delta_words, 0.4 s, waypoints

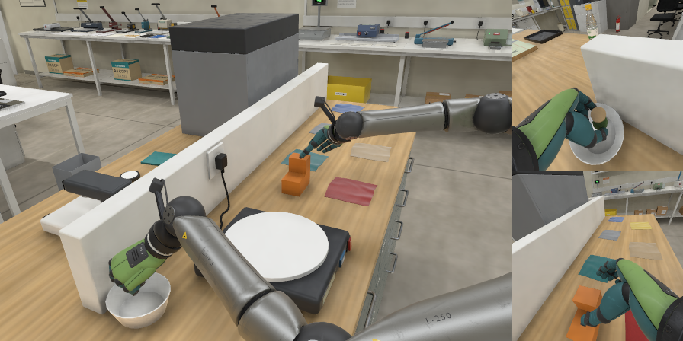R 147 493 1101, -62 73 30, 44 1 90, 83, tips 16 -4 124, 21 94 125, 4 95 125, -12 97 122, -27 91 108. L -269 547 601, -16 90 41, 88 -5 47, 17, tips 15 -25 124, 15 -68 125, 6 -45 63, -10 -43 56, -22 -42 51. Camera 1523, -2 46 89, 100 4 0

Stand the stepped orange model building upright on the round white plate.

R left 17 down 39 away 8 tipaway 0 close 18t499511500i500493500m500493500r500489500l500496501 L left 2 down 39 away 5 tipaway 0 close 15t500490498i501511497m500500500r501501500l500500500
